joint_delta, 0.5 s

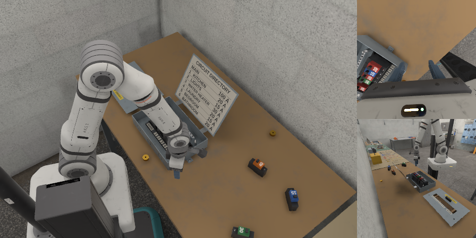R joints 93 18 140 1 22 21, 45 -331 980, 1 1 -100, -91 41 0, 64. Torso joints 593. Base. Camera -516 -221 2019, 60 -12 -79, -23 -97 -2

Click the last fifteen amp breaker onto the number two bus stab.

R499500500499500502500 B411500503
